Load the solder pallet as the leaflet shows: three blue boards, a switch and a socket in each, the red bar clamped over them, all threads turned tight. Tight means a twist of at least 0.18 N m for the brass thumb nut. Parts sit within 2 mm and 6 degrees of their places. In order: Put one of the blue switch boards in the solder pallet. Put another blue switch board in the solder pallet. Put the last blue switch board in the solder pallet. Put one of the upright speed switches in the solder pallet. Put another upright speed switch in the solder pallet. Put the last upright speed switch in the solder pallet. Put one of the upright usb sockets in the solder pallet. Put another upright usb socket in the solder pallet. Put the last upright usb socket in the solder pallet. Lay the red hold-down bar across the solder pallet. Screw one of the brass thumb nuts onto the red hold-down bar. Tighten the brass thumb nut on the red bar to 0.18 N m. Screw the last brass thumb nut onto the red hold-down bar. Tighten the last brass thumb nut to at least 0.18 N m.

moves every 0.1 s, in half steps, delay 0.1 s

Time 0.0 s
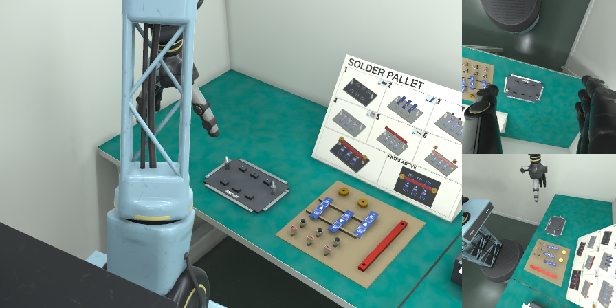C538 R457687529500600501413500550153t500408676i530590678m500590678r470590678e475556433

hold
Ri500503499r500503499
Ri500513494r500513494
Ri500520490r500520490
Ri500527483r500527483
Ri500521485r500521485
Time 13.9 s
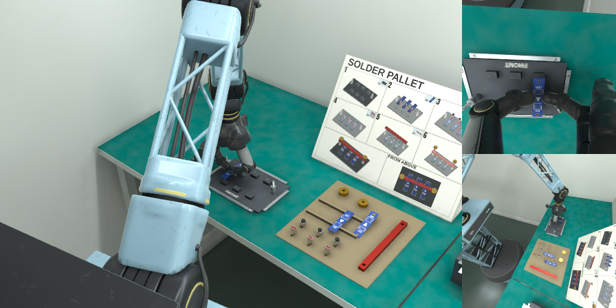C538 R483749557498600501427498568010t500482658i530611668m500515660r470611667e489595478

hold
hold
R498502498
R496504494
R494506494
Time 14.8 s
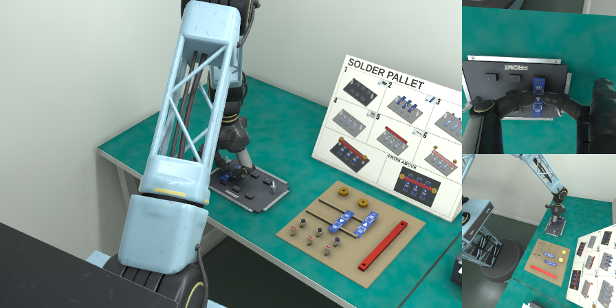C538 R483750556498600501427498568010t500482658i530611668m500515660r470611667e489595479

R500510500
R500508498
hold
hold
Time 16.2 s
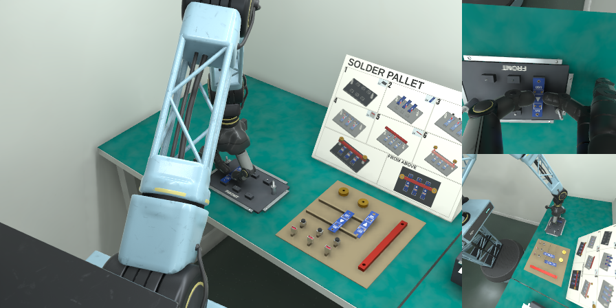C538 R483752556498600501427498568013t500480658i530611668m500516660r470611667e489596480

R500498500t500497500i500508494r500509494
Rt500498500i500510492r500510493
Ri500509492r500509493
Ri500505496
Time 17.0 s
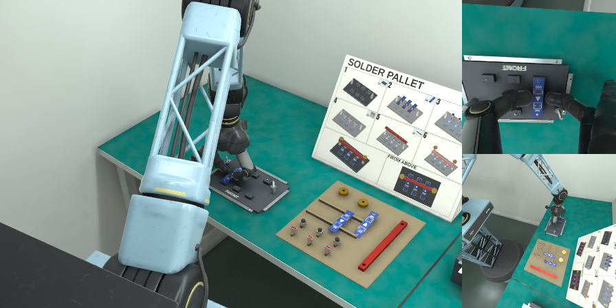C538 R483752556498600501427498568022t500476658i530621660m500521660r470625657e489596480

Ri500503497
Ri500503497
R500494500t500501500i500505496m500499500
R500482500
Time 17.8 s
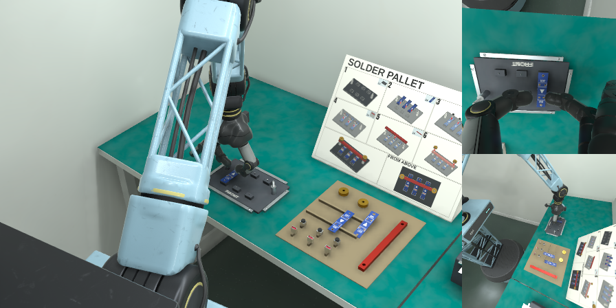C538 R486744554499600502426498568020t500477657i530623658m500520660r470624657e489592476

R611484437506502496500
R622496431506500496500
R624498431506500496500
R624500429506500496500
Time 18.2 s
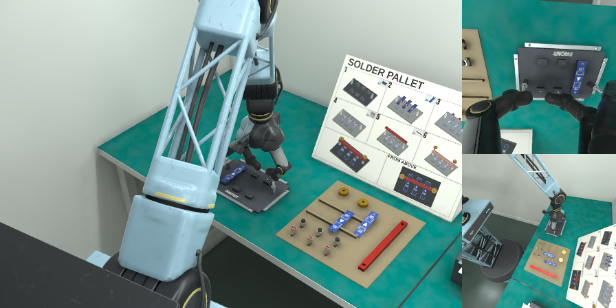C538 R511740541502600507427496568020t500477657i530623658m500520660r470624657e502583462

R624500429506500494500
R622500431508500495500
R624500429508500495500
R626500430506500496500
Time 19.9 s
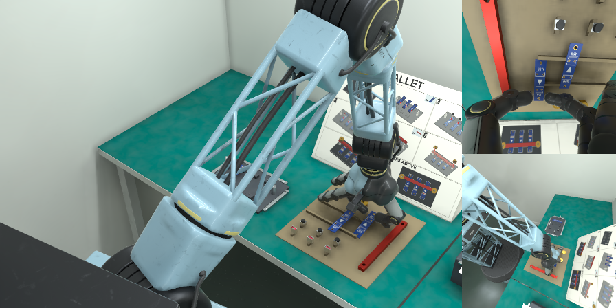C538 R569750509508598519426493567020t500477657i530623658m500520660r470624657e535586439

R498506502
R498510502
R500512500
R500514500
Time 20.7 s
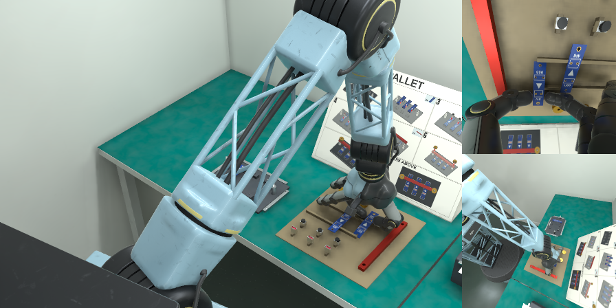C538 R569753509509598519426494567020t500477657i530623658m500520660r470624657e535588441

Rt500503500m500497500
Rt500504500m500495500
Rt500504500m500495500
Rt500504500m500495500
Rt500503500m500495500
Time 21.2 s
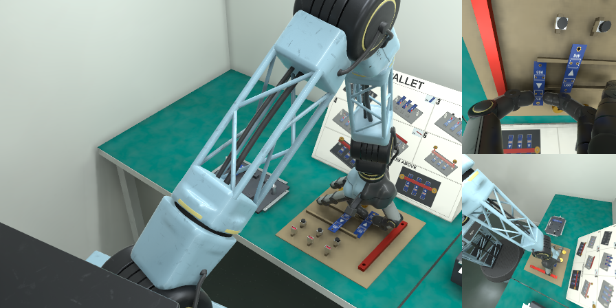C538 R569753509509598519426494567012t500481657i530623658m500516660r470624657e535588441

Rt500499500m500499499
Rt500500499i500499501m500497498r500496504
Ri500497503r500493506
Rt500502499i500496504m500496498r500493506
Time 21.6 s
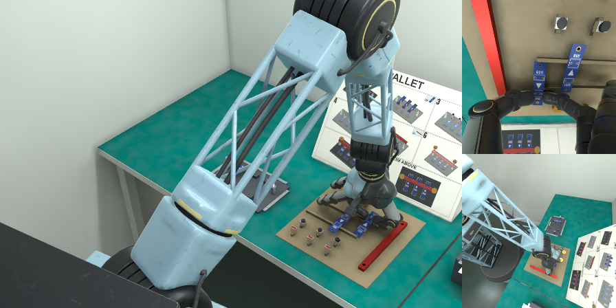C538 R569753509509598519426494567011t500481658i530623659m500515660r470623658e535587441

Ri500496503m500497499
Ri500497503r500495503
Rr500496503
Ri500501499r500496503
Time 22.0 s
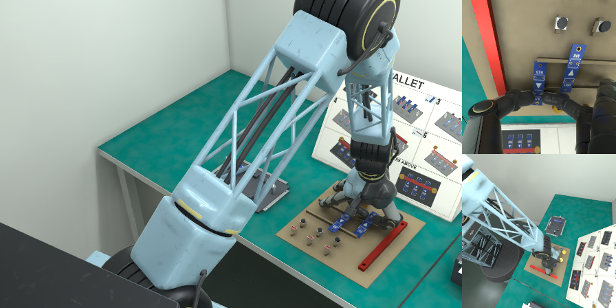C538 R569753509509598519426494567010t500481657i530617664m500514660r470614665e535587441

Rr500496503
R500498500i500498501
R500494500
R500484500i500496503
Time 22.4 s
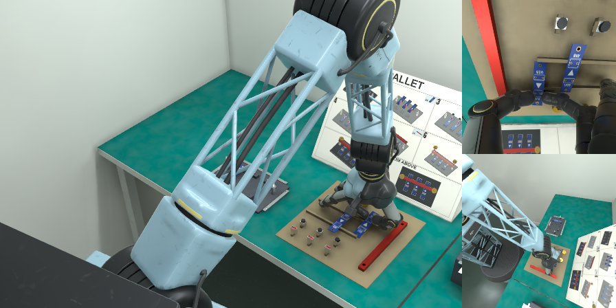C538 R569753509509598519426494567010t500481657i530615665m500514660r470611668e535587441

R498472502i500495503
R481450513
R460436525498500502500
R426446546494500504500
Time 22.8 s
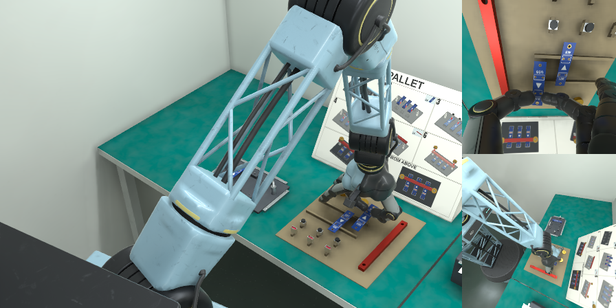C538 R567746510509598519426494567009t500481657i530610668m500513660r470611668e533584439

R401470562492500505500
R382492575490500505500
R378498577490500505500
R378500577492500505500
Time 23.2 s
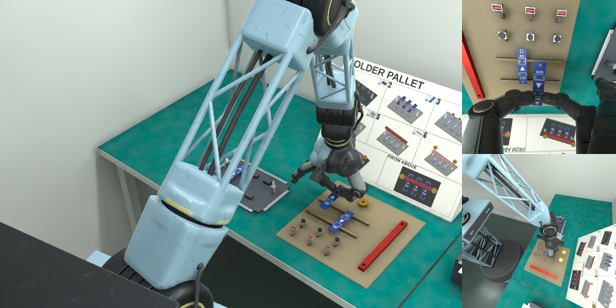C538 R546740523506599514426495567009t500481657i530610668m500513660r470611668e521580445

R380500577492500505500
R380500575492500505500e435516561
R378500575492500505500e437520561
R378502575492500505500
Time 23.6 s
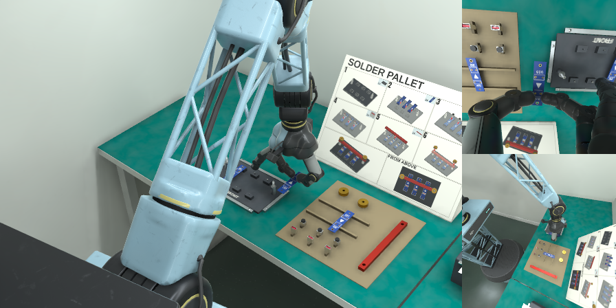C538 R522740537503600508427497568009t500481657i530610668m500513660r470611668e509582458

R382504573492500505500
R399524562494500506500
R422542550496500504500
R454550526
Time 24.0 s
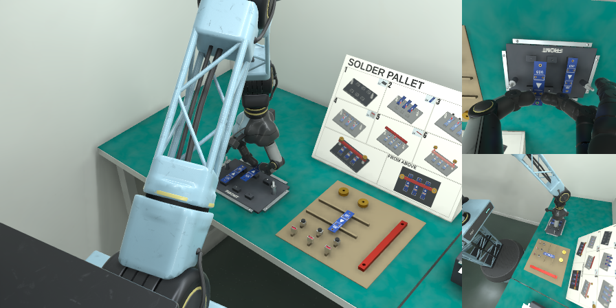C538 R500743551499600502427498568009t500481657i530610668m500513660r470611668e498588470

R481538513
R498520502
hold
hold
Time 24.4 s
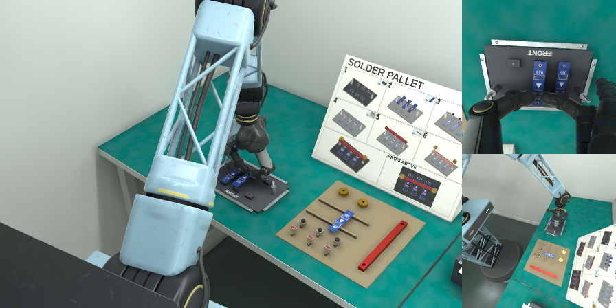C538 R496750554499600502427498568009t500481657i530610668m500513660r470611668e495594476

hold
hold
R500500500498498500500
R498502500498496500500
R498502502498494500500
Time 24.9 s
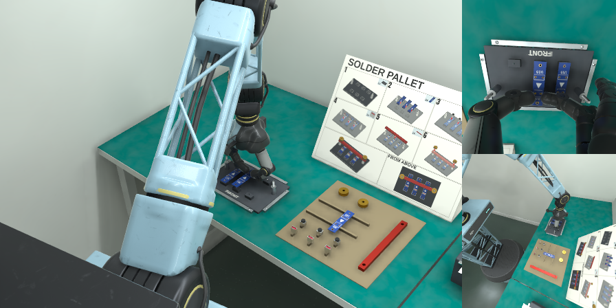C538 R495750554499600501426498568009t500481657i530610668m500513660r470611668e496594476

R500504500
R502504500
R502506500
R502506502
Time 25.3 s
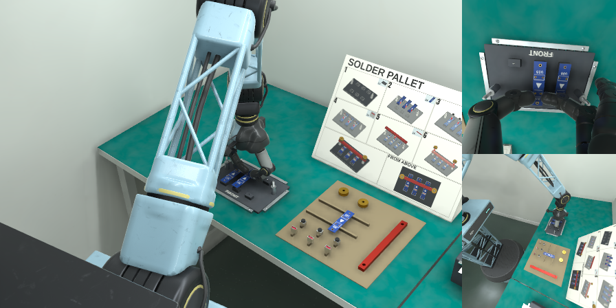C538 R495751554499600501425499566009t500481657i530610668m500513660r470611668e496595477

R500508500
R500508500
hold
R500502500
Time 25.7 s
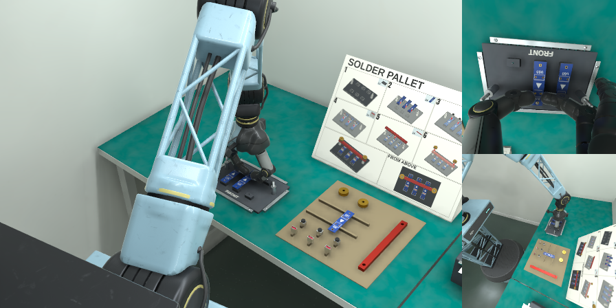C538 R495752554499600501425499566009t500481657i530610668m500513660r470611668e496596477

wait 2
Rm500499500
Rt500501500m500499500
Rt500499500m500501500
hold
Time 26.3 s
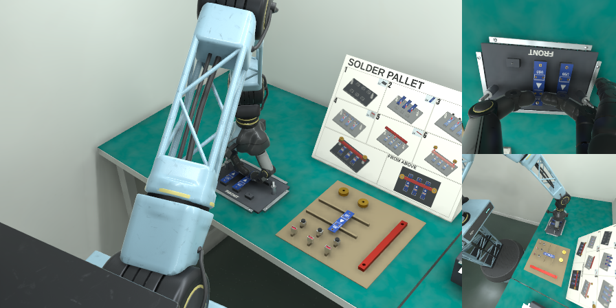C538 R495752554499600501425499566009t500481658i530610668m500513660r470611668e496596477

Rt500498500m500502500
Rt500498500m500502500
Rt500494500m500505500
Rt500493501i500507495m500506500r500507495
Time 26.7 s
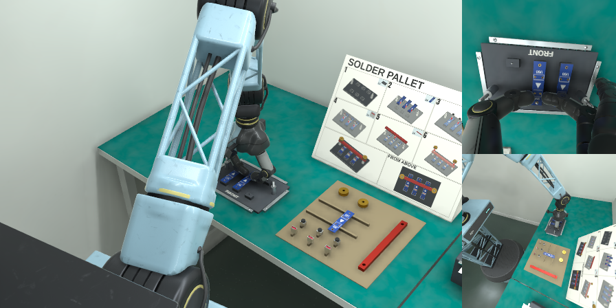C538 R495752554499600501425499566013t500479658i530610668m500515660r470611668e496596477

Rt500495500i500511493r500510492
Rt500499500i500510492m500503500r500511492
Rt500502500i500508494r500507494
Ri500505496m500501500r500505496
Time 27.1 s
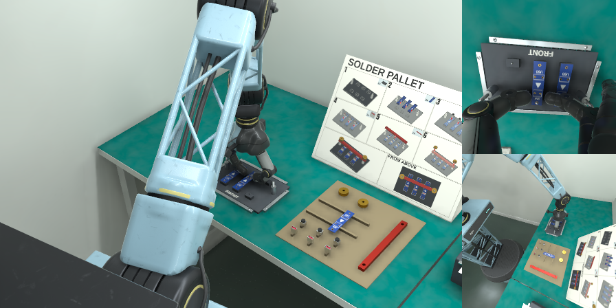C538 R495752554499600501425499566023t500474658i530619661m500521660r470620661e496596477

hold
hold
R500486500t500501500m500499500
R504470498
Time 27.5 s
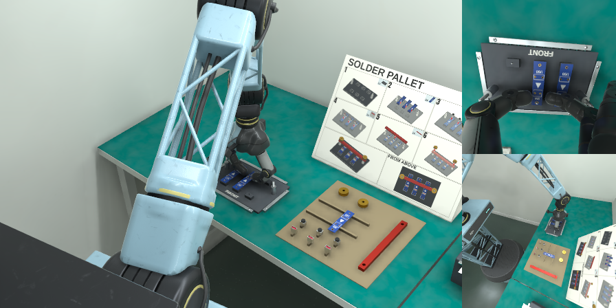C538 R495752554499600501425499566022t500476658i530624657m500521660r470625657e496596477

R519450485
R541442467
R573454444500502500500
R596476425
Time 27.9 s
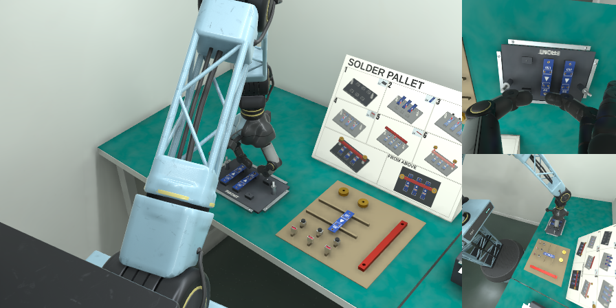C538 R501742550499600501425499566021t500477658i530624657m500521660r470625657e497590472

R609496414
R611500412498502500500
R613498411
R613500413498502500500
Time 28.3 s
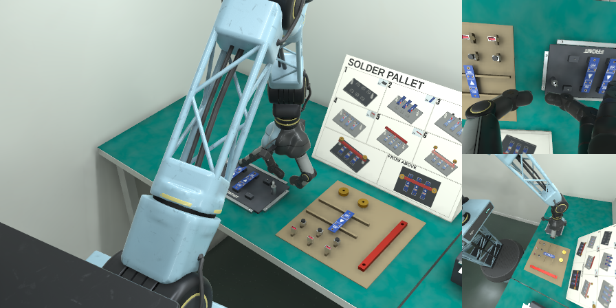C538 R522741533500600501426499567021t500477658i530624657m500520660r470625657e508584461

R613502413
R609506414498502500500
R594524427
R573544444
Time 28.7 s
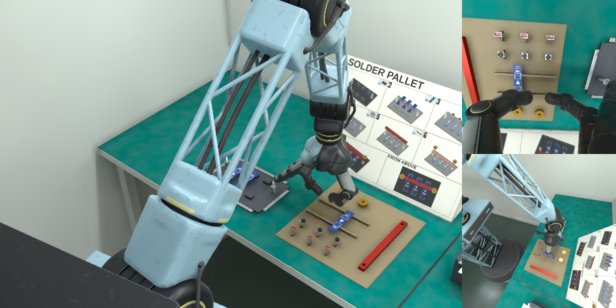C538 R547743514499600500426500568021t500477658i530624657m500520660r470625657e523582448

R541548467500502498500
R515536485
R502518498
R500508500
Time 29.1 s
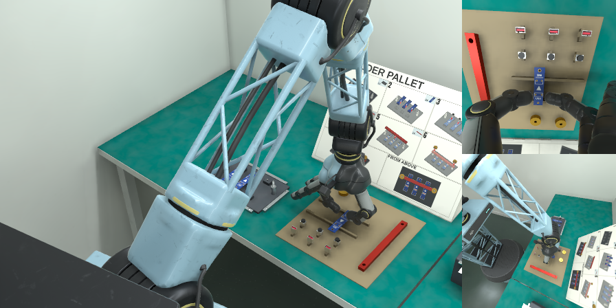C538 R552750510500600500427500568021t500477658i530624657m500520660r470625657e527586448

hold
hold
hold
R500502502
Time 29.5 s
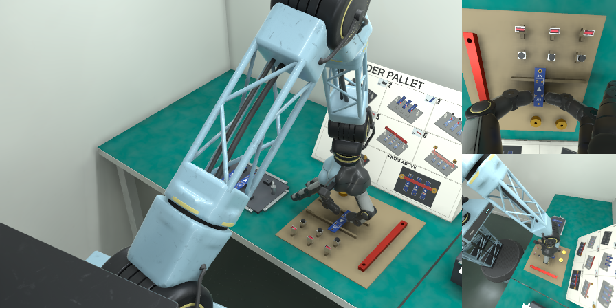C538 R552751510500600500427500568021t500477658i530624657m500520660r470625657e527587449

R498504502500498500500
R498508502
R498510500
R500512498
